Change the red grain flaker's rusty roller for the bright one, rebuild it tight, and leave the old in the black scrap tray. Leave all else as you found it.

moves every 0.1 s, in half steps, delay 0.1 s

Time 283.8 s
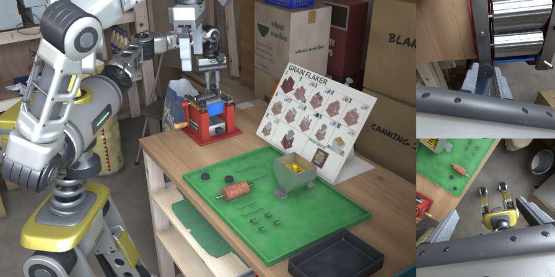C528 R487583489500600500482500402110e437550442 L497669662500600500400500492027e437612621

L500500498500622500500
L500500498500614500500
L500500498500574500500
L500500498500530500500
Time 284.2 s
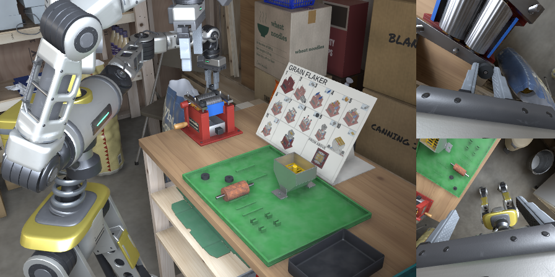C528 R487583489500600500482500402110e437550442 L497669662500600500427500568027e437612621

hold
hold
L500500498500500500510
hold
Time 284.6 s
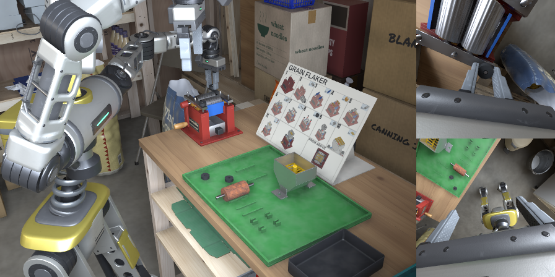C528 R487583489500600500482500402110e437550442 L497669662500600500431500572028e437612621

L500500500
hold
L500500502500492500500
L500500500500450500500
L500500500500404500500
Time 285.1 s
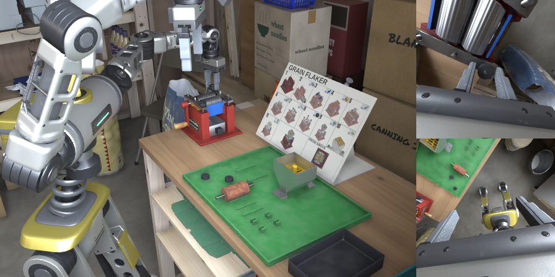C528 R487583489500600500482500402110e436550442 L496669662500600500429500571037e437612621

L500500500500384500500
L500500500500380500500
L500500500500378500500e500506502
L500500500500378500500
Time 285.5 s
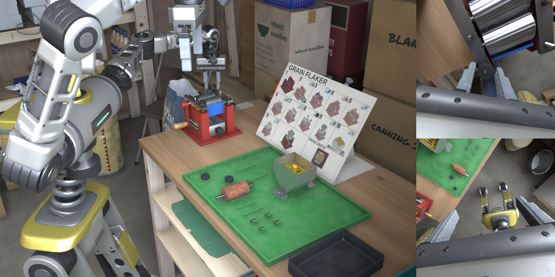C528 R487583489500600500482500402110e437550442 L496669662500600500400500501037e437611621

L502500500500378498500
L500500500500378500500
L500500500500378500500
L500500500500378500500
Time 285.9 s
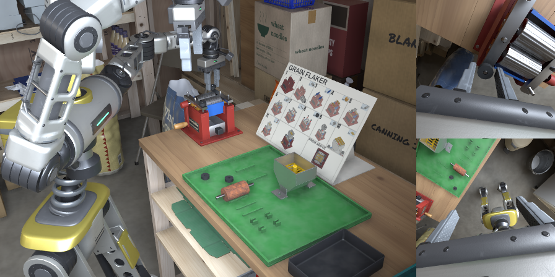C528 R487583489500600500482500402110e436550442 L497669662500600500437500422037e437612621

L500500500500378500500
L500500500500378500500
L500500500500378500500
L500500500500378500500
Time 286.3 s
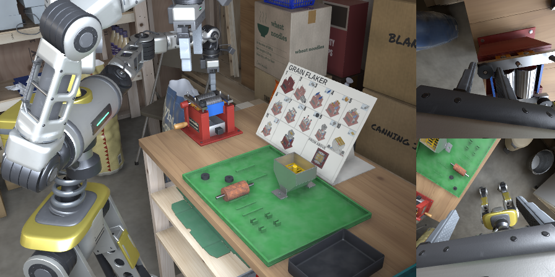C528 R487583489500600500482500402110e437550442 L496669662500600500522500402037e438612621

L500500500500380500500
L500500500500380500500
L500500500500378500500
L500500500500378500500e498506502
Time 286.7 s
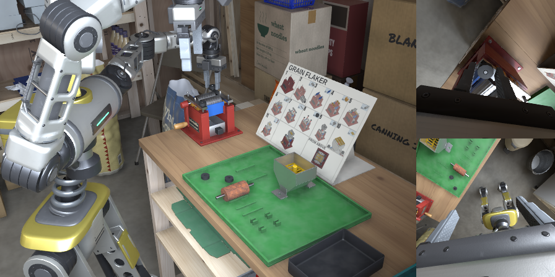C528 R487583489500600500482500402110e437550442 L496669662500600500590500456037e438611621

L500498500500378500500
L502500500500378500500
L498500500500378502500
L500500500500378500500
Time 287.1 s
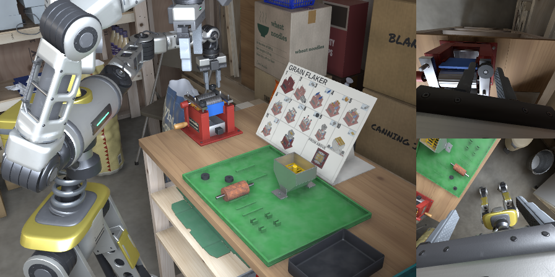C528 R487583489500600500482500402110e437550442 L497669662500600500590500543037e437612621

L500500500500378500500
L500500500500378500500
L500500500500378500500
L500500500500388500500
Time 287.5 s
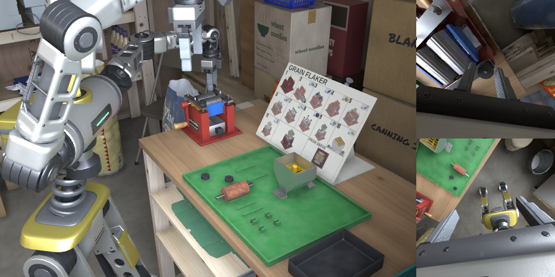C528 R487583489500600500482500402110e437550442 L496669662500600500523500597037e437612621

L500500500500428500500
hold
hold
hold
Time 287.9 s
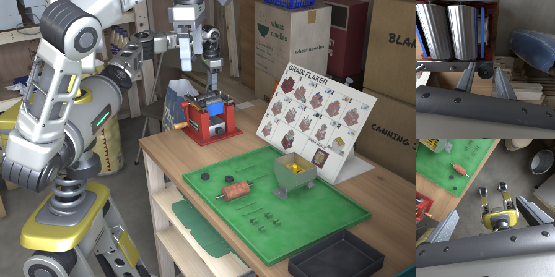C528 R487583489500600500482500402110e437550442 L496669662500600500469500595037e437611621

L500500500500500500463
hold
hold
hold
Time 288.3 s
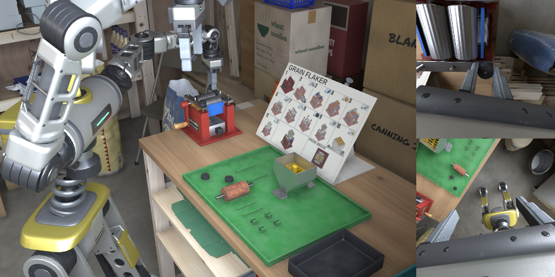C528 R487583489500600500482500402110e437550442 L496669662500600500469500595028e437611621

L500500500500526500500
L500500500500574500500
L500500500500610500500
L500500498500620500500
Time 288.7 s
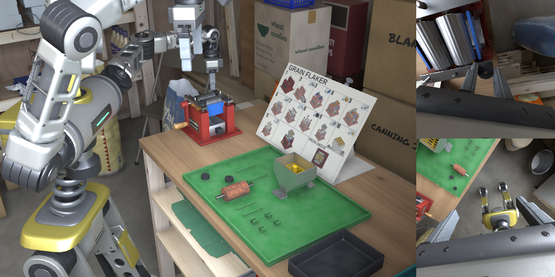C528 R487583489500600500482500402110e437550442 L496669662500600500504500600028e437611621

L500500498500622500500
L500500498500622500500
L500500498500622500500
L500500498500622500500
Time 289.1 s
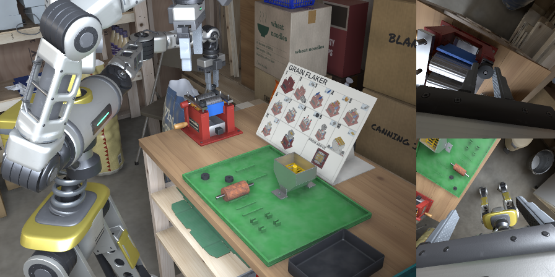C528 R487583489500600500482500402110e437550442 L496669662500600500580500559028e437611621

L500500498500622502500
L500500498500622502500e500510502
L500500498500622500500
L500500498500622500500
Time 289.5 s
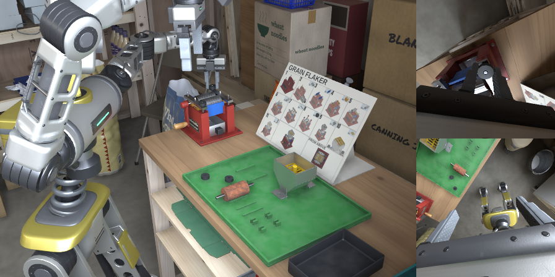C528 R487583489500600500482500402110e437550442 L497669662500600500597500474028e437612621

L500500498500622502500
L500500498500622502500
L500500498500622500500
L500500498500622500500
